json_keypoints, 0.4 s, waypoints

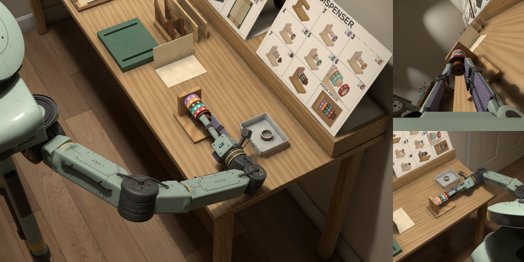R 699 -124 75, 4 100 0, 60 -3 -80, 25. Base. Camera -11 -1215 1571, 34 55 -76, 85 -53 -1
{"arm": {"points": [693.6, -243.8, 74.7, 685.5, -123.4, 92.8, 712.4, -124.5, 56.8]}, "base": [0.0, 0.0, 0.000]}

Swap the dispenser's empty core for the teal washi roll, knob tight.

{"arm": {"points": [694.8, -243.6, 74.7, 704.0, -124.0, 103.2, 696.1, -123.5, 46.5]}, "base": [-0.1, 0.0, -0.001]}
